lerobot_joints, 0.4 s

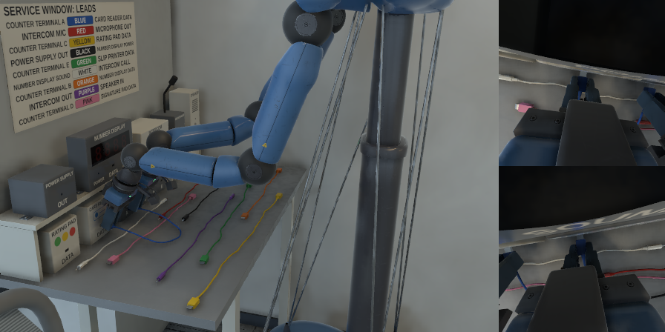R joints -38 30 57 -17 -70 44, 589 103 49, 41 -3 -91, -5 -100 1, 17. L joints 4 12 85 3 -72 -7, 601 242 51, 42 -2 -91, -4 -100 0, 17. Torso joints 734. Base. Camera -77 1392 655, 22 -92 -32, -97 -24 1
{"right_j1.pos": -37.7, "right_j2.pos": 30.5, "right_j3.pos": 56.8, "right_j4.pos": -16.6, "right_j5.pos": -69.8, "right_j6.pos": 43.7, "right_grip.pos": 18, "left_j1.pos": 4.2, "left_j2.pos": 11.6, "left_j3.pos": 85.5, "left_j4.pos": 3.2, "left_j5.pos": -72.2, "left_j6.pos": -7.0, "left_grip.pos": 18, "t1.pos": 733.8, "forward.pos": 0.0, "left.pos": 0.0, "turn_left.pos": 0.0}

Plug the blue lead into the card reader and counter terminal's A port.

{"right_j1.pos": -36.3, "right_j2.pos": 34.1, "right_j3.pos": 51.4, "right_j4.pos": -15.8, "right_j5.pos": -68.3, "right_j6.pos": 42.7, "right_grip.pos": 0, "left_j1.pos": 3.8, "left_j2.pos": 16.4, "left_j3.pos": 78.0, "left_j4.pos": 3.0, "left_j5.pos": -70.0, "left_j6.pos": -6.7, "left_grip.pos": 0, "t1.pos": 733.6, "forward.pos": -1.6, "left.pos": 0.0, "turn_left.pos": 0.1}
